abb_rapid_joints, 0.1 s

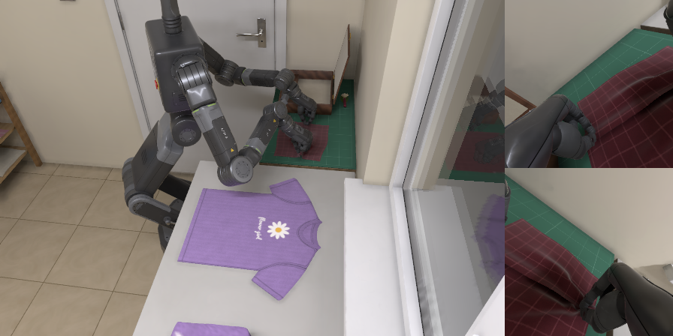R joints 12 39 -33 122 4 -90 71, 402 -250 23, 3 3 -100, 88 -48 1, 0, tips 11 32 124, 19 40 121, 6 45 63, -10 43 56, -22 42 51. L joints 39 3 -53 82 18 -69 26, 494 -78 18, -2 -3 -100, -87 49 0, 0, tips 13 -42 123, 17 -52 123, 6 -45 63, -10 -41 57, -22 -41 51. Torso joints 314. Base. Camera -132 -1427 1102, 19 71 -67, 95 -30 -5
T_ROB_R: MoveAbsJ [11.7,39.3,-33.4,121.7,4.2,-89.9,71.0], vmax, fine, tool0;
T_ROB_R: g_MoveTo 0.0;
T_ROB_R: Set_thumb [11.3,32.5,123.7];
T_ROB_R: Set_index [19.0,39.7,121.5];
T_ROB_R: Set_middle [6.0,45.5,62.6];
T_ROB_R: Set_ring [-10.2,42.5,55.8];
T_ROB_R: Set_little [-21.9,41.6,50.8];
T_ROB_L: MoveAbsJ [38.9,3.2,-52.6,82.5,18.1,-68.7,25.7], vmax, fine, tool0;
T_ROB_L: g_MoveTo 0.0;
T_ROB_L: Set_thumb [13.4,-42.2,122.6];
T_ROB_L: Set_index [17.0,-51.7,123.3];
T_ROB_L: Set_middle [6.2,-44.5,63.2];
T_ROB_L: Set_ring [-9.7,-41.2,56.7];
T_ROB_L: Set_little [-21.8,-41.2,51.2];
Set_torso [314.1];
Set_base [0.0,0.0,0.0];

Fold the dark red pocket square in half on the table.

T_ROB_R: MoveAbsJ [13.2,39.6,-32.2,124.0,5.9,-93.0,70.0], vmax, fine, tool0;
T_ROB_R: Set_thumb [16.3,48.1,119.1];
T_ROB_R: Set_index [19.7,31.9,117.5];
T_ROB_R: Set_middle [6.0,45.6,62.6];
T_ROB_R: Set_ring [-10.6,43.0,55.6];
T_ROB_R: Set_little [-21.4,41.2,51.2];
T_ROB_L: MoveAbsJ [40.1,3.3,-51.9,85.1,19.0,-72.0,25.9], vmax, fine, tool0;
T_ROB_L: g_MoveTo 0.6;
T_ROB_L: Set_thumb [16.4,-52.3,118.9];
T_ROB_L: Set_index [18.5,-42.8,119.6];
T_ROB_L: Set_middle [6.2,-45.3,62.7];
T_ROB_L: Set_ring [-10.6,-41.8,56.4];
T_ROB_L: Set_little [-21.6,-41.7,50.8];
